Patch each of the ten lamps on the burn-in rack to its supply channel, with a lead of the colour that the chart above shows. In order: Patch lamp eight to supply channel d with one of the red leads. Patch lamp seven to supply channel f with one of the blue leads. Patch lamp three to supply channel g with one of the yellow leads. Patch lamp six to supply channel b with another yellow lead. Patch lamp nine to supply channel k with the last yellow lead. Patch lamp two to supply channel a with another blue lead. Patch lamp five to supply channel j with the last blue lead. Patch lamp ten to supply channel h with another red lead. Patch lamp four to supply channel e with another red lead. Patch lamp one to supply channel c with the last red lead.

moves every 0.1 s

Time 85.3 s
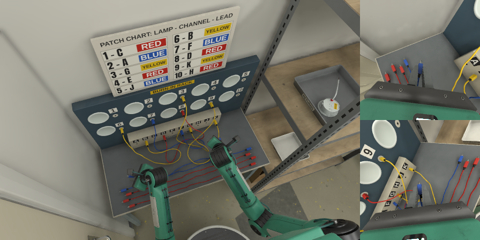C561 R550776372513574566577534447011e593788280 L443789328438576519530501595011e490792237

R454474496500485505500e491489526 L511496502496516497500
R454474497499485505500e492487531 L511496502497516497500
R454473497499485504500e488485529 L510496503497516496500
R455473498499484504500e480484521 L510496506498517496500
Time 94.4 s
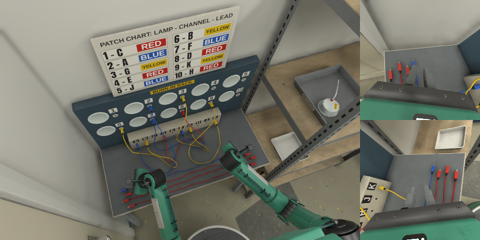C561 R576793369537575555562524425023e626789289 L437794320432573505500493600019e499793236

R537518508493517494500e493501498 L491514494500485499500
R534516509493516494500e481503494 L492515495499485498500
R530516508493516495500e480502498 L492514496499485497500
R525514507493515495500e486499506 L493513496498487497500
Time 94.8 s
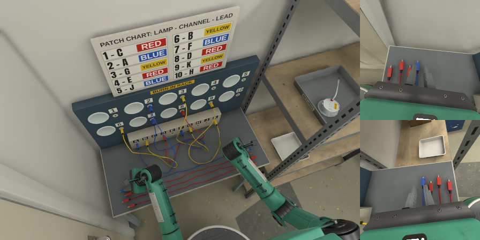C561 R591801373554577535543511410019e621789288 L433801318435575489477495597019e501791242

R521511507493513495500e486497509 L495511497497489497500
R513506504493509497500e478498503 L498507497497492498500
R505502500494506498500e472499498 L499502498497495498500
R500500498497503499500e480499497
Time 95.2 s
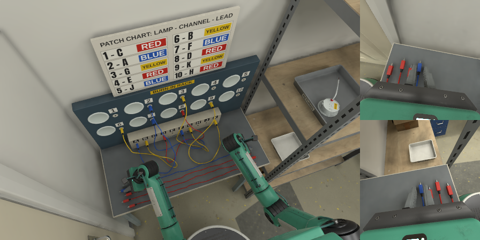C561 R595804375561577521532501405019e612789289 L432804318439576479468500595019e501790247

hold
L500500499
hold
hold
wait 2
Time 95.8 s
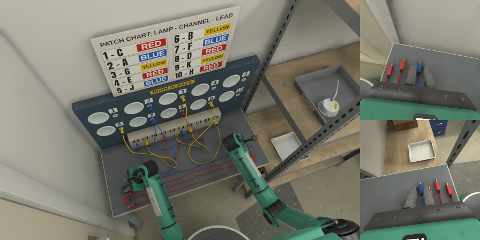C561 R595804374561577520531500405019e610789288 L432804318439577479467500595019e501789248

R499499499 L499499499
hold
hold
hold
R502501500e496500499 L498502499
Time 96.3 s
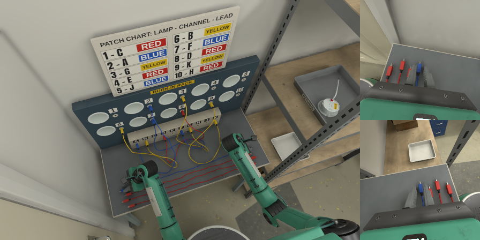C561 R595804374561577520531500405019e610789288 L432804318439577479467500595019e500789248

R503504501e494501497 L496504498
R504507501e494502495 L495507498
R503509501e494501494 L495509498
R502511500e493501493 L498511498
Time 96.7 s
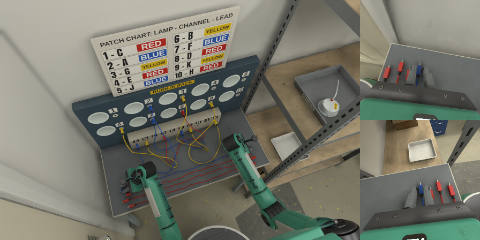C561 R596807375561577520531500405019e608789286 L430807317439577479467500595019e500790247

R501511500e492501493 L500511499
R500509499500499500500e491501494 L501509499
R500505499e492500495 L500505500
R500502499e495500498 L500502500
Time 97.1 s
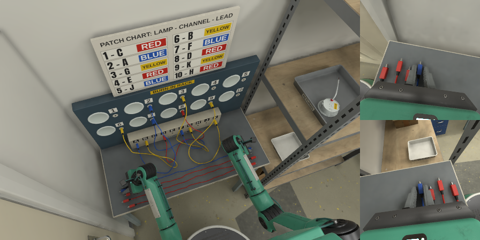C561 R596811375561577520532500405019e605790283 L430812317439577479467500595019e500790246

hold
L501499499
R501499499500500500481 L501499499500501500481
hold
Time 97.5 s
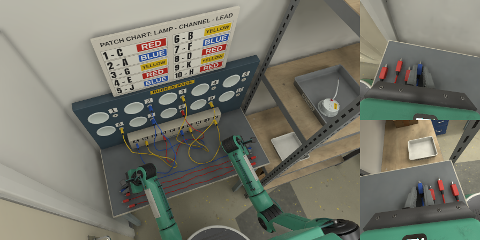C561 R596811375561577521532500405019e604790283 L430812317439577479468500595016e500790246

hold
hold
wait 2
R500496500503498501500e498501495 L500495499502502502500
R500492500506496501500e497503489 L500489499505504503500
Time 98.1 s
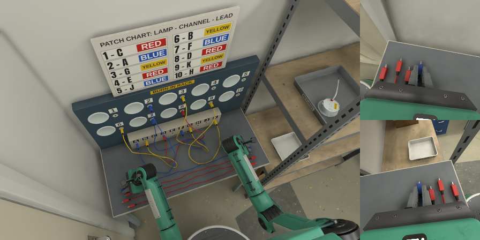C561 R596811375560577522533501406011e604790282 L430811317438576481469499595011e500790245

R498485501507494501500e495502488 L502478499505505503500
R496480503507493500500e498501493 L505469501505506504500e498502493
R491480507508491497500 L515467505505509504500e502502491
R487482510510489493500 L527470509505512503500e508503490
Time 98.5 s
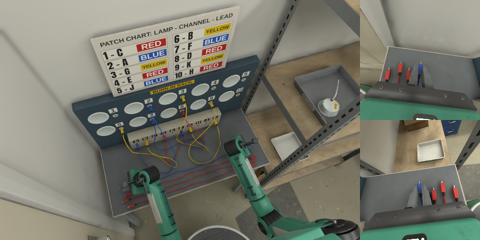C561 R594804377558573537543511411011e604791278 L433800318433574494480490597011e501792240

R486481511510488490500 L535476512505514502500e511503490
R486478510510489489500 L537485512504515501500
R487472510510491487500 L537492513503514501500
R487465509509492486500 L536496513502513500500
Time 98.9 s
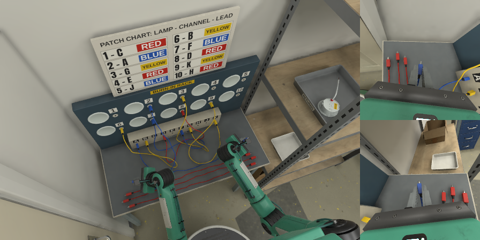C561 R589796381560558554558515420011e608791280 L446793323432573511499484599011e506793236

R488460510508494485500 L536497513502512499500
R489457510507495483500 L537497512502512498500
R489456511506496482500e501491526 L538496513501512498500e508500498
R490458511504498482500e498490527 L538495514500512498500
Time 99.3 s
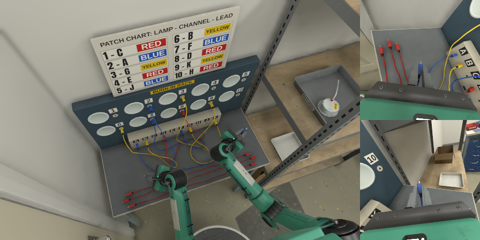C561 R583776387567533566568507427011e608789288 L464792330437573526519481596011e511793234

R491459512501499482500e486490520 L539496514500512498500e503499503
R491461513497500482500e481489517 L541496515500513498500e493500504
R492465511493500483500e484487520 L540496514499513498500e493499506
R493469511491501484500e482488517 L539496514499512498500e502498508
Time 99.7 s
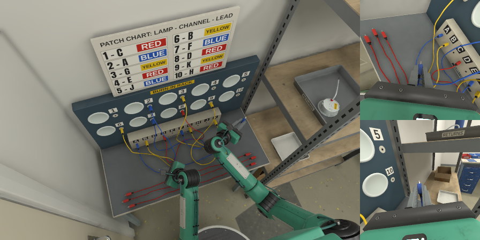C561 R579761392573518566568488428011e602784297 L480790336444575536534481592011e510793235

R496476510488501487500e477490510 L539496514499512498500e502498510
R497482509485501490500 L537496513499512498500e492498512
R497486508484500492500 L535497513499511498500e492497512
R499489509483499493500 L534497512499511498500e501497511
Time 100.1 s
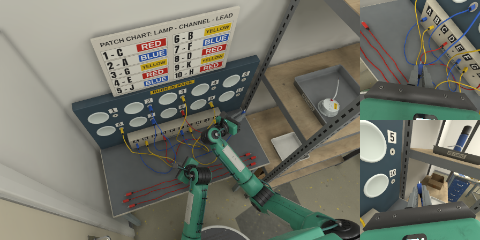C561 R577752396577517562563462432011e595779302 L496789342453577544550482585011e509792239

R500492509482497496500e486490509 L534496512500511498500e501497511
R501492510482496498500e478491503 L534496512500511499500e495497512
R500490512483495499500e480489505 L533497512501512499500e492497513
R500491513484493501500 L532497512502512498500e496497511
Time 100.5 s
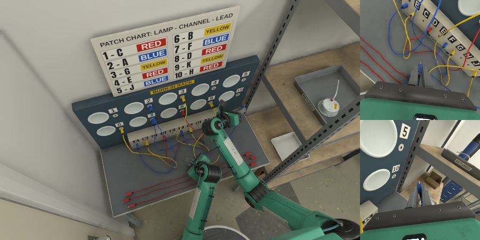C561 R577748402575531559564440451011e587775305 L513788349464578551564481574011e508790244

R501491515484492503500 L532496512502512498500e502497509
R502491515485490504500 L534495512502512499500e496496513
R504490514487488505500 L534496512502512499500e488495516
R505491511488487506500 L532498513502513499500e492495515
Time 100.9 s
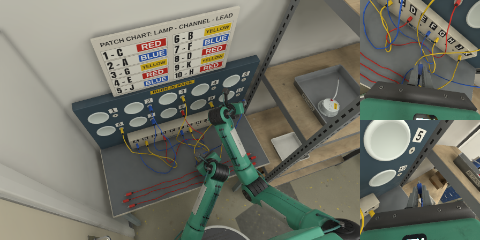C561 R578745409563549560572436476011e585770310 L527787355475577559576478561011e506789249

R506491509490487507500 L531499517502513498500e499495513
R507491506492486508500 L531500521503512498500e494492519
R508491505494485508500 L528503527503512499500e487489525
R508492506495484508500 L524507533502512499500e491487526
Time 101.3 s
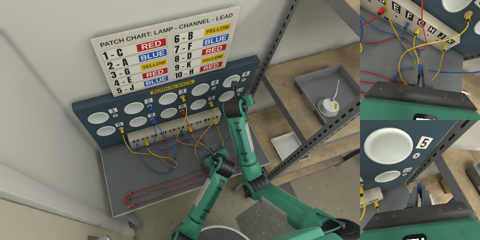C561 R581741412543563564582443501011e586768313 L540788364487575565586475545011e504785257

R508493509496484508500 L519510539502512498500e498486526
R508493512498484507500 L514513543502510498500e501485526
R506493516500485507500 L503517545502507499500e500484527
R502492518501488507500 L495519545e500483527
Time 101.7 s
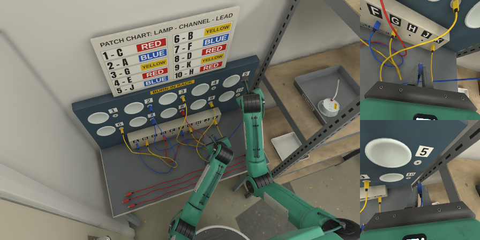C561 R584739417523569569585451521011e590767317 L546793380497574567590473533011e503779268

R499494517501492506500 L490517538
R497496513501496504500 L490513528
R497497507 L493507517
R498498503 L496502508
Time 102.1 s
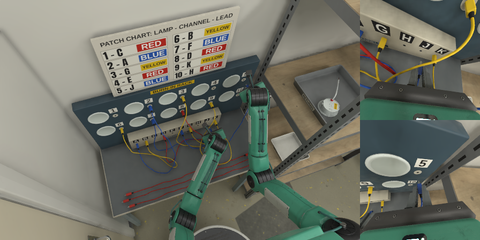C561 R583738425510570571586458529011e590765320 L543800396499574568591473532011e504774276

L497500501500501500500
hold
L499499499
hold
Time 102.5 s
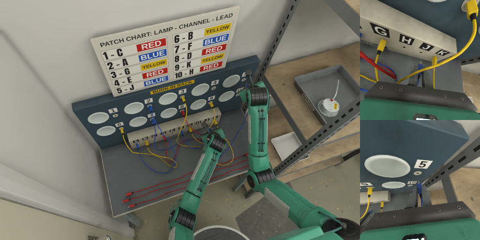C561 R583738425510569571586458529011e590764320 L542801397499574568591473531011e504773277

hold
hold
R499498498
hold
R499498498
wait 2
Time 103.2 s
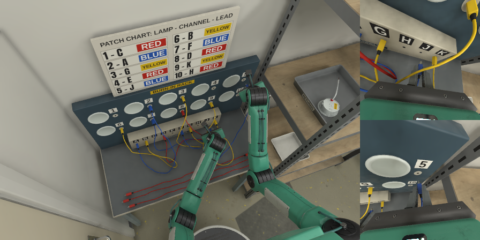C561 R583737425510569571586458529011e590764320 L542801397499574568591473531011e504773277

R498498501499500500500 L497499502
R497498504 L495500505499499500500
R497498507499500499500 L494500508
R497498508 L495499509499500500500
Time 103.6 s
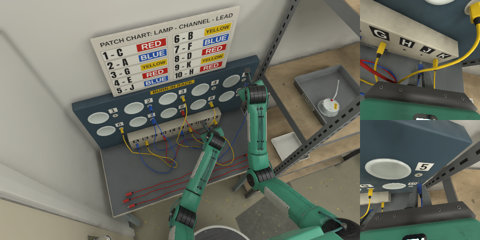C561 R582737427510570570586458529011e590763322 L541801400499574567591473532011e504772279

R497498507 L496499509
R497499505 L496499507
R497498505 L497498506
R497498506 L498498506
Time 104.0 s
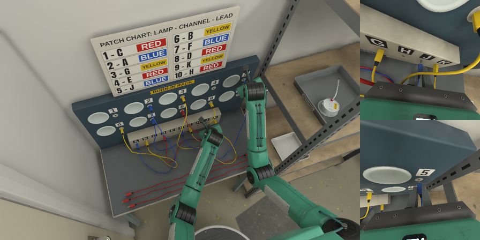C561 R581737430511570570586458529011e590761324 L539801403499575566591474532011e504769282

R497498506 L497499506
R497499506 L497499507
R496499508 L497499509
R496499509 L497499510
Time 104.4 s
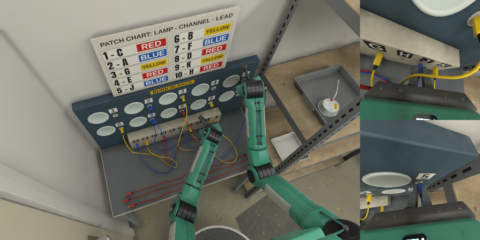C561 R581737432511571569586458529011e589759325 L539801405499575566591474532011e505767284

hold
R497499505 L498499506
hold
hold
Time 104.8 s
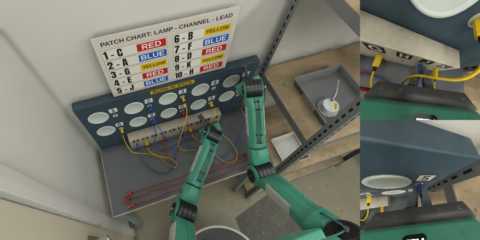C561 R581737433511571569586458529011e589758326 L538801406499576565591474532011e505766284

R499499501 L499499502
R500499498 L500499499
R500499497 L500499498
R499499498501500500514 L500499498501500500514
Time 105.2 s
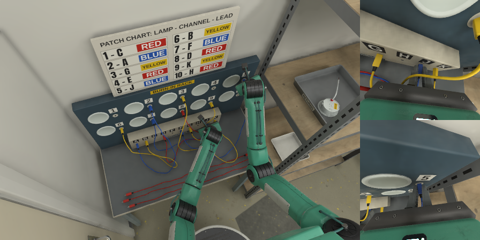C561 R581737433511570570586458529011e589759325 L538801406499575566591474532012e504767283

R499498498500500500509 L500499499501500500509
R499498499
L499499499
hold
hold
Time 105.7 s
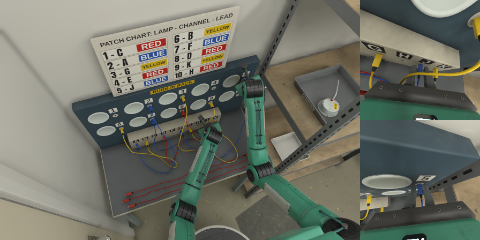C561 R580737433511571570586458529020e589759325 L538801406499575567591473531020e504768283

L500498499
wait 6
L499498498
hold
L499499499
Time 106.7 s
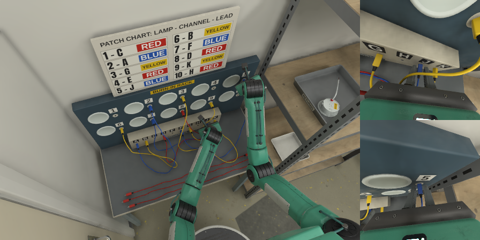C561 R580737433511571570586458529020e589759325 L538801406499575567591473531020e504768283

hold
hold
R499496495 L500496496
R499493491 L500492491
R501492481501500500500 L503486479
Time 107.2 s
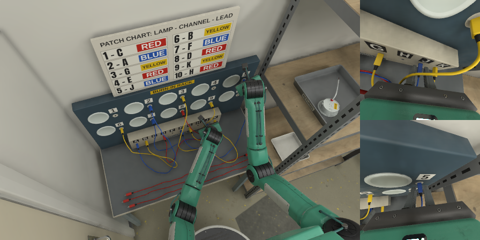C561 R580737432511571570586458529020e589759325 L539800405499575567591473531020e504769282

R504491472 L507482468501500499500e493515482
R507495466502499500500 L510482460504500497500
R509499465504499500500 L512484456507500496500
R511504465504501501500 L511486453510499495500
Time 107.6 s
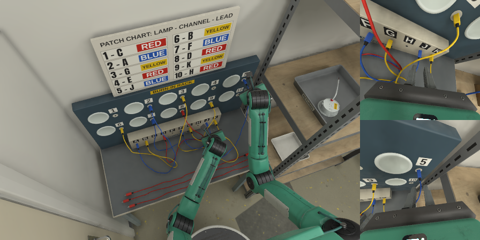C561 R583734420510569572586457529020e590767317 L542793391501572570590469530020e501778270

R511505466504503501500 L507487452513498493500
R508509470504506502500 L497490450513494492500e493527446
R505513475503509503500 L487491449512490492500e495524444
R502518479502512504500 L478493453510487493500e499519444
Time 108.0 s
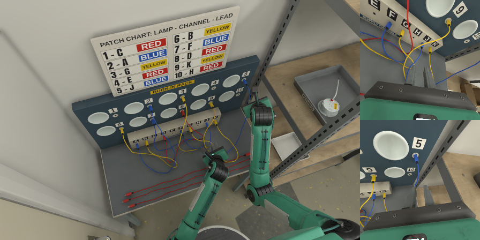C561 R587738407513564576588458521020e591776306 L543788370503558581585455529020e499790246

R502522481502514505500 L471495458508485493500e503514447
R503525480501515505500 L466497464507483493500e505510453
R503527479501515505500 L463500470505482494500e507507460
R502529479502516505500e504513474 L460504476503482495500e508504468
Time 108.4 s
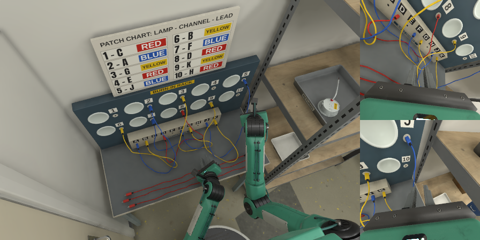C561 R588748398524564573593464501020e587781294 L531786353489549587571443541020e501795226

R502529479502516505500e517514480 L458506480501481497500e510502475
R503529480502515506500e518513481 L457507481499481499500e511501482
R504529480502515506500e516511481 L458506481497481500500e511500488
R503529480503515506500e510510478 L458505481495481502500e511500494
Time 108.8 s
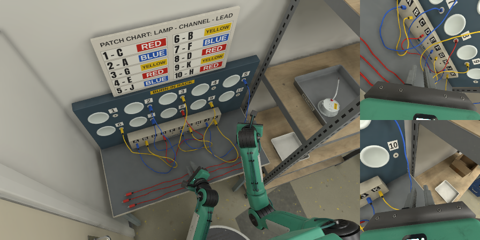C561 R589761390535564568594473478020e594787284 L513789344468550581555440558020e505795217

R503528480504514506500 L459505481494482503503e510500499
R502527480504513506500e501507475 L459505481492482503500e508500502
R503527480503514506500e510507481 L458504481491483504497e506499506
R503529480504514506500e509506480 L457504482490484504500e503499509
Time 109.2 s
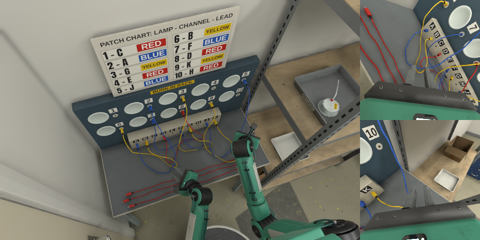C561 R590775380545564563587484454020e597791274 L493791335445556562538451578022e508795216

R504530480504513507500e502505475 L456505482490484503496e500499511
R503530479504514508500e501504476 L454505481489484501500e498499513
R503529480504514508503e509504482 L454506480489485500500e496499514
R502528482503515508500e506503487 L454507480489485499500e495499515
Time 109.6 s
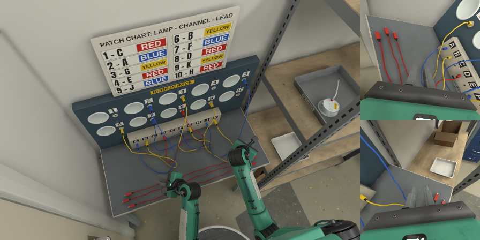C561 R592787373550565558578495438020e599793264 L475794328433562541521463591018e507795221

R502525485502516509500e502501493 L455508480489485497500e493499517
R501520489501516508496e499500502 L456510481489485496500e492498519
R500516493500516507500e493498507 L458512483490485495500e491498520
R499513496498517506500e490496513 L461512483490485495500e491497521
